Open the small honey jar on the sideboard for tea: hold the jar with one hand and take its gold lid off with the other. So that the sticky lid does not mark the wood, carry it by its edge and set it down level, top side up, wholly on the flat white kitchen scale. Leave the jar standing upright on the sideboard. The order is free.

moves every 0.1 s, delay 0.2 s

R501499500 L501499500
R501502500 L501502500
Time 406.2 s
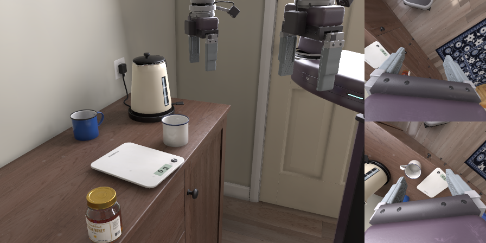C523 R513556480500600500538500407094e565457496 L554543397500600500538500407094e612452413

R501509500e500509500 L501509500e500509500
R501517500e500518500 L501517501e500518500
R501523501e499523500 L502523501e500523500
R501525501e498523499 L501525500e498522499
R502523500e499522500 L501523500e499521500
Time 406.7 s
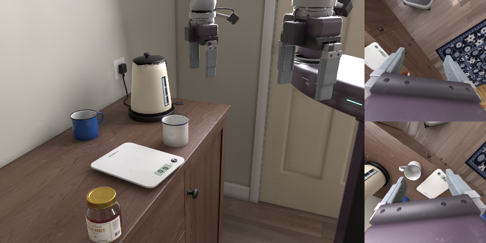C523 R513562480500600500538500407094e565461496 L553548397500600500538500407094e612456413

R501519500e501521500 L501520500e500521500
R501513500e503519501 L501514500e503520501
R501506500e503512501 Le503513501
L502500501
hold
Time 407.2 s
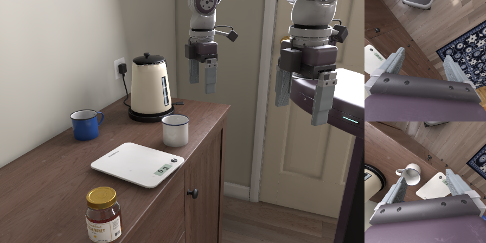C523 R513572480500600500538500407094e565472496 L553559396500600500538500407094e612467413

hold
hold
R500500500500502500500 L496502499499500503500
R500499499500504500500 L490505497498500506500
R499499498500506500500 L481510495497500511500
R498500496500510501500 L471514493495500517500
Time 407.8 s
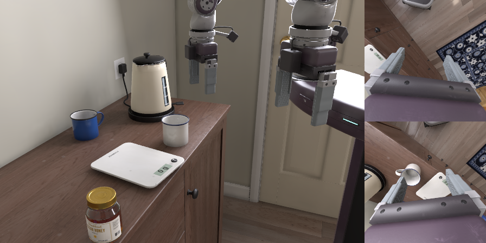C523 R512572480500600500537500407094e565473496 L553559396498600499538500407094e613468413

R497500494500514501500 L457517489493501525500
R496499494499517501500 L448517487492501531500
R495499493499518502500 L446513487492501533500
R494499492499519502500 L447509488491500533500
R494499491498522502500 L451506489486506531500
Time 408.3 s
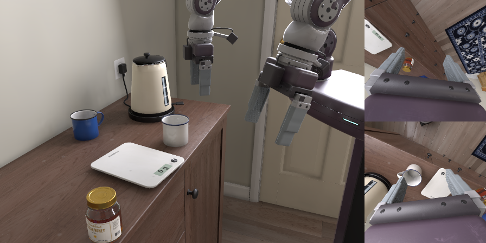C523 R511572478500600500516500401094e564474495 L534567392464593490536504407094e607471412

R492499489497527504500e498500499 L455505491476517527500e470525493
R490499488496531505500 L462505493466526520500
R490499487495533505500 L470506495458530513500
R490499486494533504500 L476507497453530508500
R490499487493533504500 L479508498451529505500
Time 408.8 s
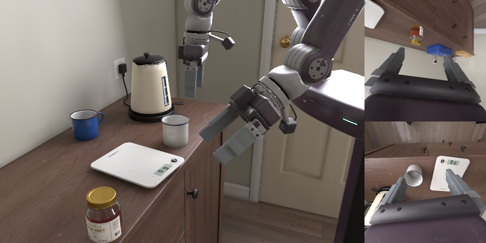C523 R506572473493600498471496404094e563475493 L509572387421559480514485402094e593481408

R489499487493533504500 L481510498449528503500
R489499486493532503500 L482512499449526503500
R490499486493532501500 L482514500449525503500
R491499488492531500500 L482516499448523503500
R491499488493530499500 L483518499447521503500
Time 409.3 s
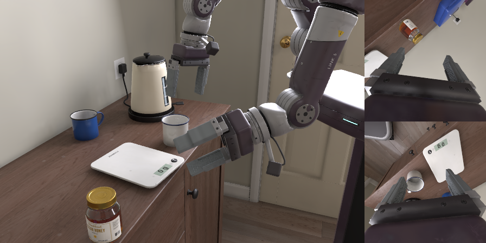C523 R500572465484598494422483439094e562476491 L497577386407534485476415454094e580495403

R492499489494528499500 L483521500447519504500
R493499490494526498500 L483522500448518504500
R494499491495524498500 L483524499450516503500
R495499492496521498500 L484525499453513503500
R496499493496518499500 L485524499457511503500
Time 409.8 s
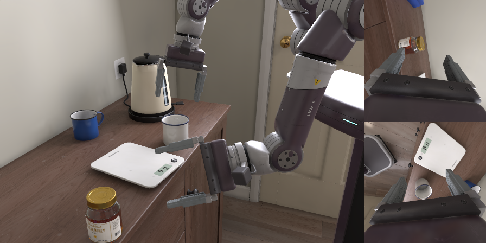C523 R494572459481598492402481491094e558478488 L487588385402519496482416552094e570514397

R496499494496516499500 L487522499462509502500
R497499495497514499500 L489519499467506501500
R497499496498511499500 L491517499473505501500
R498499497498509499500 L493514499479504501500
R499499498498506500500 L495510499485502501500
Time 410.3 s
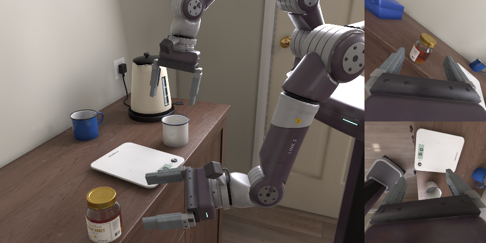C523 R491572455481598492404484525094e556480486 L478600385401514503499474597094e565530394

R500499498499504500500 L497505500490501500500
L499502501494501500500
R501499500500501500500
L501500500
hold
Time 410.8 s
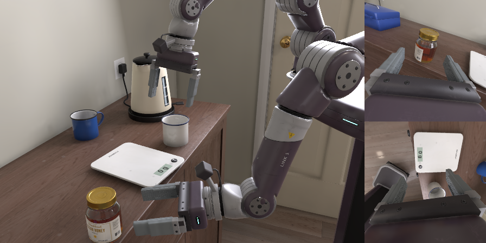C523 R490572454481598491408486535094e555481485 L475605385401514503503500600094e564536394

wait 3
R502498501 L501498501
hold
L502498500
hold
hold
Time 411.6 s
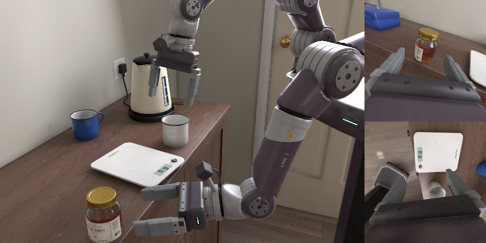C523 R491572454481598491408486536094e555481485 L475605385401514504504500600094e564536394

L496501501
L491502502
L482505503
L474507503
L469507503
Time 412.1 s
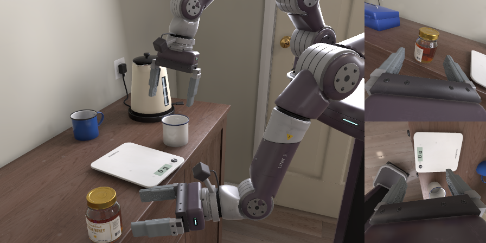C523 R491572454481598491408486536094e555481485 L474606385401514504504500600094e563538394

L468506502
L471504502
L475502502
L481500501
L486499501
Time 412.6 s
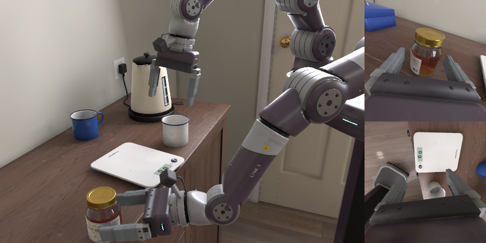C523 R490572454481598491408485536094e556481485 L457610386401514504504500600094e560550397

L490499501
L494499501500499500460
L498498500500499500460
L501498500500500500460
L502498500500500500490
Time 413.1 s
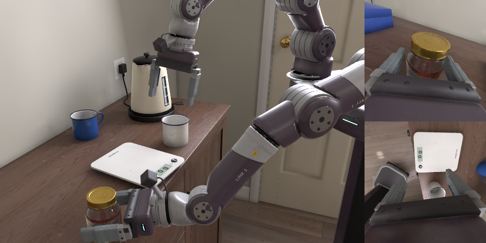C523 R491572454481598491408486536094e556481485 L450610386401514503503500600091e559558399

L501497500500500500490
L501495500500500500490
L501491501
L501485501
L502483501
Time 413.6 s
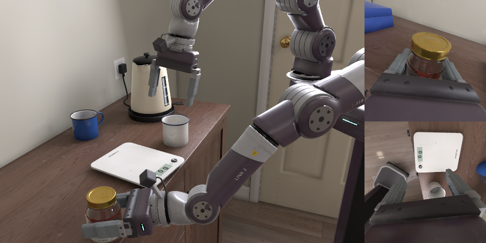C523 R490572454481598491408486536094e556481485 L450610386401514503503500600072e559557399

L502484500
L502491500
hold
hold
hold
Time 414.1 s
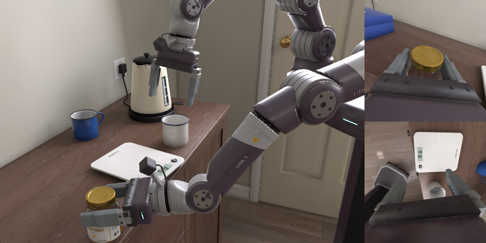C523 R491572454481598491408486536094e556481485 L450603386401514503503500600073e558551398

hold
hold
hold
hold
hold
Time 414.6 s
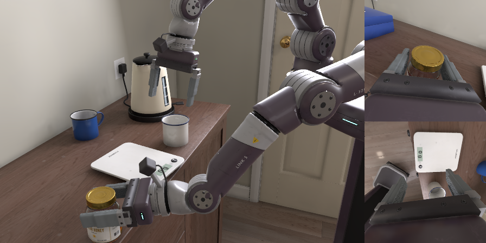C523 R491572454481598491408486536094e556481485 L450604386401514503503500600073e558551398

L501498500500500500522
hold
hold
L501499501
hold
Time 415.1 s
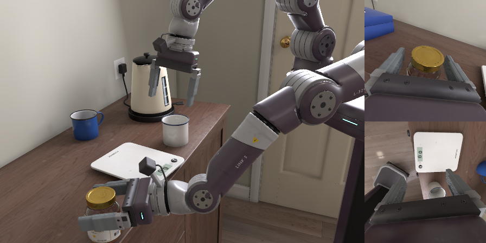C523 R491572454481598491408486536094e556481485 L450604386401514503503500600094e558550398

L501501501
L501504500
L502508500
L502511500
L501510500500500501500
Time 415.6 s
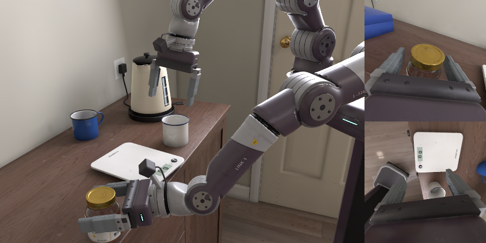C523 R491572454481598491408486536094e556481485 L449605386401514503503500600094e558552399

L501507500
L501504500
L501503501500500500460
L501501501500500500460
L501499501500500500460
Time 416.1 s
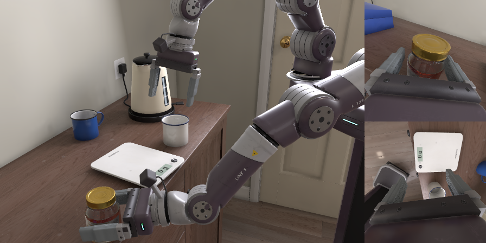C523 R491572454481598491408486536094e556481485 L449610386401514503503500600094e559558399

L501498500500500500490
L501498500500500500490
L501495500500500500490
L502492500
L501485500
L501482501
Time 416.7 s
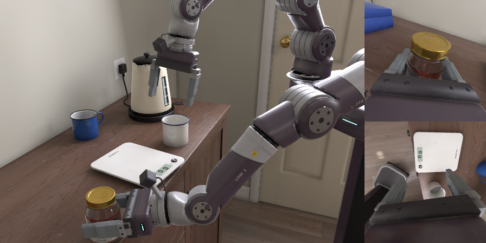C523 R490572454481598491408486536094e556481485 L449610386401514503503500600072e559558399

L501482501
L502488501
hold
hold
hold
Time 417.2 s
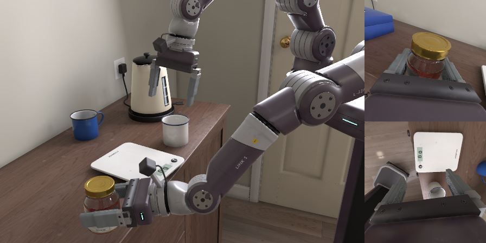C523 R491572454481598491408486536094e556481485 L450604386401514503503500600072e558551399

hold
R501499499 L503496506500502500500
R499499498 L505495513500505500500
R496500495499499501500 L509493523500510500500
R494501492499498502500 L513493534500514500500
R493502489498498504500 L517491547499520502500
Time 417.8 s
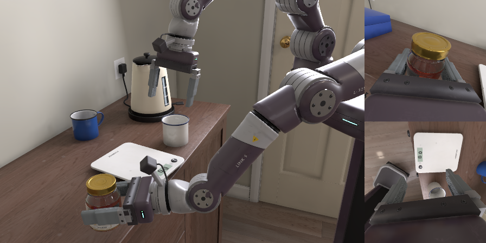C523 R490572453481598491408486536094e555481485 L450603389401514507507500600072e558549399

R491503487497499505500 L521490558498525503500
R490504487498498505500 L524491566495528506500
R491505487498498504500 L526492569493529508500
R492506489 L526495566492528508500
R494507491499499501500 L524496558493525507500
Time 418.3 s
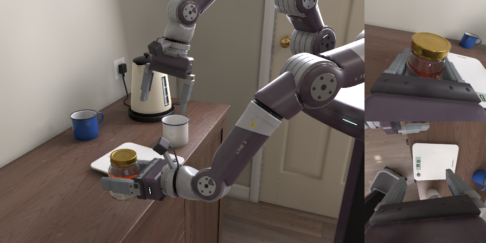C523 R485574447476596488408481533094e553484482 L459600414410511541542505591072e559543401

R496506493500498501500 L520499547494521505500
R498505495 L517499537496517503500
R499503497 L512499525497511501500
R500502499 L508498515498506500500
L505498507499503500500
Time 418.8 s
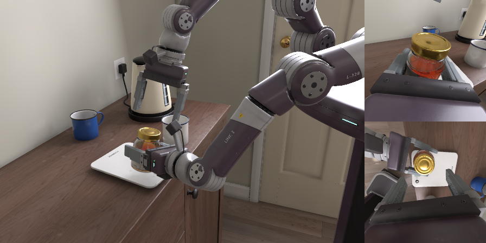C523 R481578443474596486407479531094e550487479 L471599442433509573573520565072e557544407

hold
hold
hold
R501503500500499498488
R501508501501499497500
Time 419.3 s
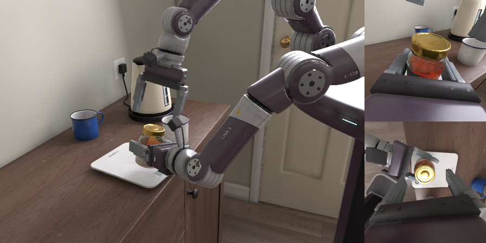C523 R481578443474596486407479531094e549488479 L472599446437511577577521560072e557543408

R499514501502500496500
R498518501502500496492
R499517500502500496500
R500513500
R500508500
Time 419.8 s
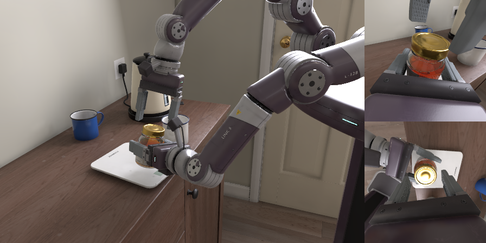C523 R480584443480597488406484530074e545493478 L472599446437511577577521560072e557543408

R501504500500500500460
R501501500500500500460
R502500500500500500490
R502500500500500500490
R502500500500499500490
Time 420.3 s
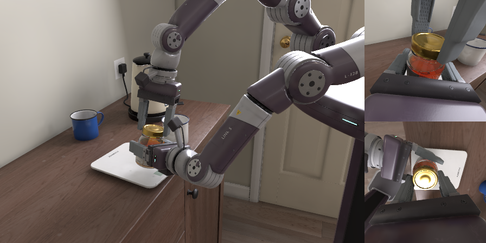C523 R480589443482598489406486530058e543496476 L472599446437511577577521560072e557544408

R502500500501496500500
R502500500502492501500
R502500500503484502500
R502500500505475502500
R503500500506465503500
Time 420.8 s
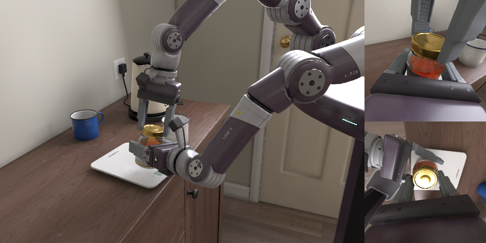C523 R479589443481598489404484524058e543496476 L472599446435510575575521562072e557543408

R503500500508456504500 L502498502
R503499500510448505500
R503499499510444506500
R502499499510444506500
R502499500510444506500
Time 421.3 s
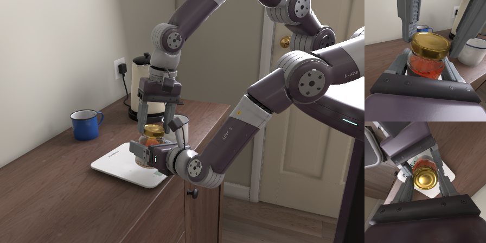C523 R479589443482598490414479453058e543496476 L472599446437510577577521561071e557543408

R502499500510444506500
R502499500509444506500
R502499499509444506500
R502499499509444506500
R503499499510444506500
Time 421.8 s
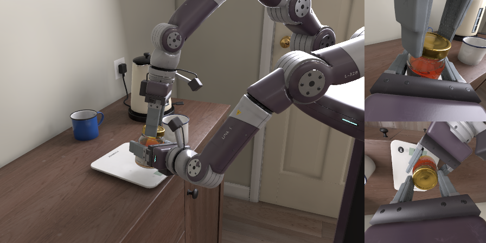C523 R479589443482598490498489401058e543496476 L472600446437511577577522560071e557543408

R503499499509444506500
R502499499509444506500
R502499499509444506500
R502499499509444506500
R503499499509444506500
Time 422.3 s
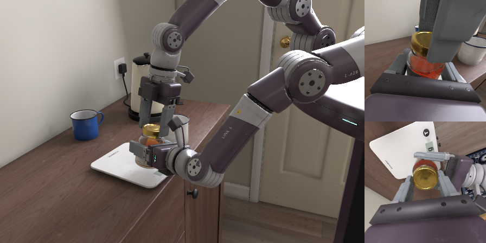C523 R479588443481598490584511447058e543496476 L472600446437512576577522560071e557543408

R503499499509444505500
R503499500510444505500 L501497501501501500500
R502499500510444505500
R502499499509445506500
R503499499509445506500 L501497500
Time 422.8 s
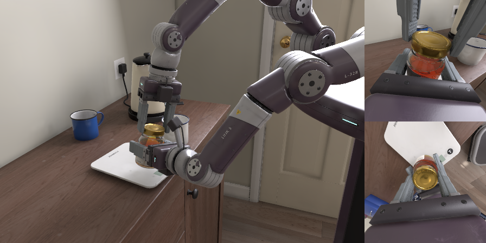C523 R479588443481598490586521547058e543496476 L472599446437511577577521560071e557543408

R503499500509445506500
R502499500509451505500
R502499500507459504500
R502499499505470503500
R502499500503482502500
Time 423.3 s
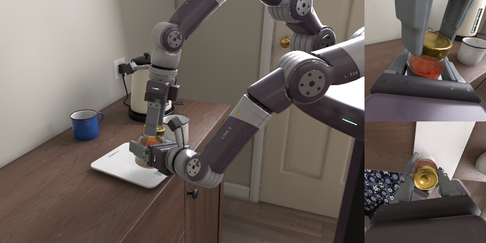C523 R480588443482598490509512599058e543496476 L472599446437511577577521560071e557543408

R503496500501491501500
R503493501
R504488501
R504484502
R504486501
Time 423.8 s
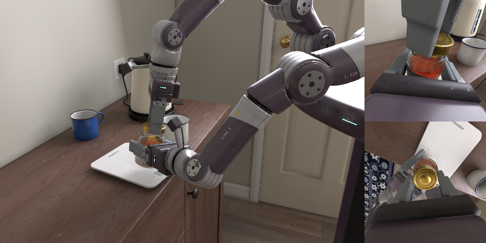C523 R480586443482598489484508598058e544495477 L472599446437511577577521560071e557544408

R503491501
R502496500
hold
R501498500
hold
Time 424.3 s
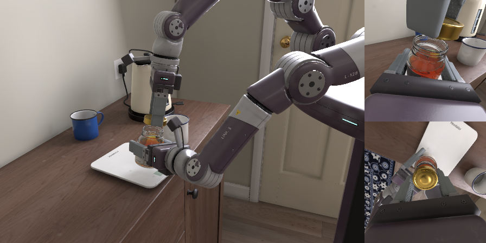C523 R481582443482598489485508598058e546492478 L472599446437511577577521560071e557544408

hold
hold
R500498503 L500498495500499500500
R498498506 L497498489500497500500
R494501511 L493497479501493499500
R490507515501501499500 L489497469503489497500
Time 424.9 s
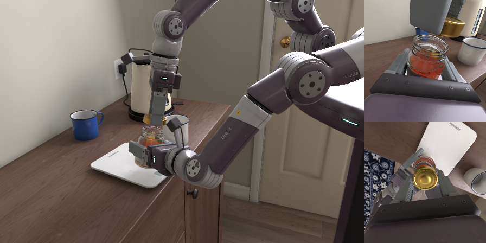C523 R481582444482598489485508598058e546492478 L472599445437511576577521561071e557544408

R489518518502503497500 L484497456505484494500
R489527519503504494500 L480497446507478492500
R492533516504505492500 L477497437508473492500
R495534513505506492500 L476498434508470493500
R497534510504506493500 L478500436505471496500e498502492
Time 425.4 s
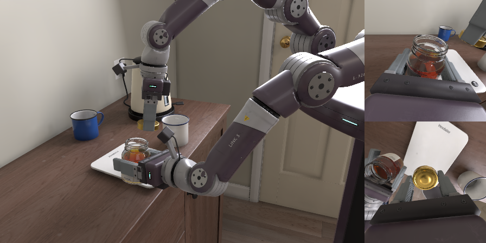C523 R475591453489599493489506599058e539498480 L463599423418512557558508581071e558543402

R498532507503505494500 L481503441502473499500
R499528505502503496500 L485510450500478500500
R500524503 L489515460500482500500
R501519502 L494518474500487500500
R502514501 L498518486500491500500
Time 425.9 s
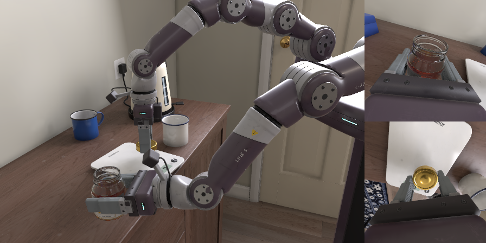C523 R473608457500600499498501600058e530514479 L451602393402514515516500599071e558546398

R502509501 L500513494500495501500
R501505500 L501508498500497501500
R501502500
hold
hold
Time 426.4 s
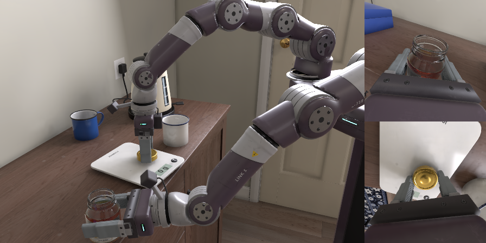C523 R473614457500600499498501600058e528519479 L450610386401513503503500600071e559557398

L501499501
hold
L501499501500500500500
hold
R501500501
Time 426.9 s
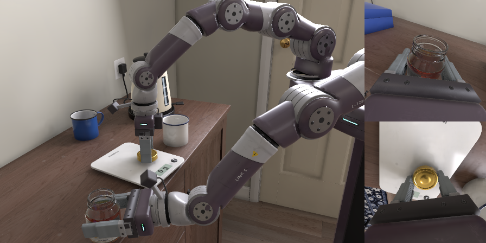C523 R473615457500600499498501600058e528519479 L450610386401514503503500600071e559558399

R501502501
R501503500
R501503500
R501502500
R501502501
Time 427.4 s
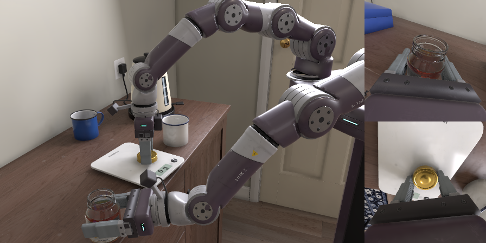C523 R473616457500600499498501600058e528520478 L450610386401514503504500600071e559558399

R501499501 L502498500500500500500
hold
hold
R502499500
L501498501
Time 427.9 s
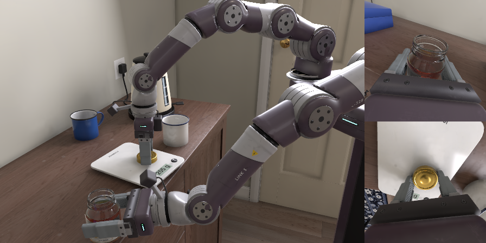C523 R473616457500600499498501600058e528521478 L450610386401514503504500600071e559557398

hold
R501499500501500500520 L501498501500500500522
hold
L502499500
hold
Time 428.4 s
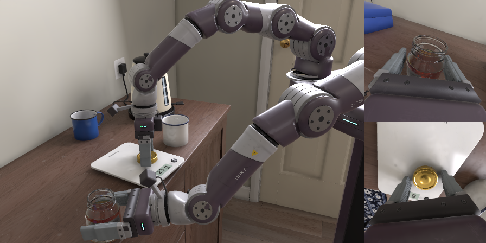C523 R473616457500600500498500600078e528521478 L450610387401514503504500600093e559557399

R501497500 L503499500
R501495500 L505499500
R502491501 L510498500
R503484501 L518498500
R506477502 L525496500
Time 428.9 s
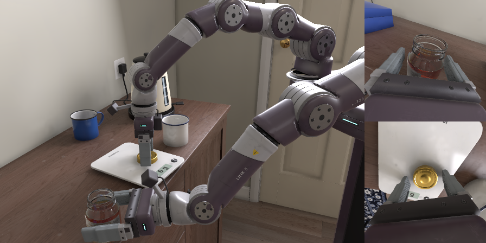C523 R473615457500600500498500600078e528520478 L451610386401514503503500600093e559556398

R510471503 L532494500
R514469505 L536491499
R520469508 L537488499
R523473509 L533486499
R522479508 L527485499
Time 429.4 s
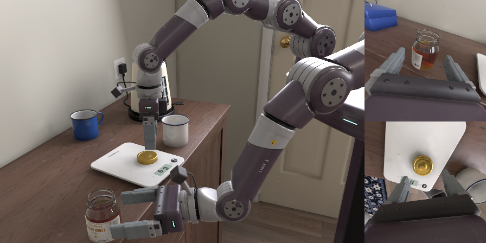C523 R477602459499600500498500600078e532509480 L466608386401514503503500600093e561544396

R519486507 L520487499
R513491505 L512491500
R508495503 L506494500
L503497500
hold
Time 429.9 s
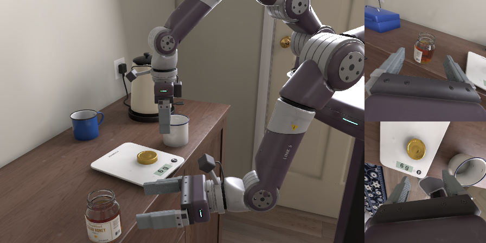C523 R487594462499600500498500600078e540497483 L477602386401514503503500600093e565533395

hold
R501499501
hold
hold
hold
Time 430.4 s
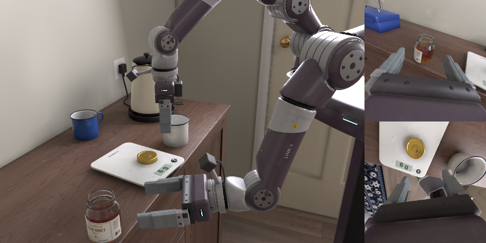C523 R487594462500600500498500600078e540496483 L477601385401514503503500600093e565532394

hold
hold
hold
hold
hold
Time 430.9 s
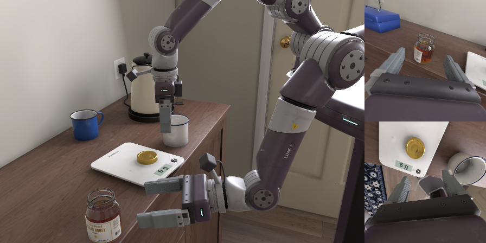C523 R487594462500600500498500600078e540496483 L477601385401514503503500600093e565532394

done
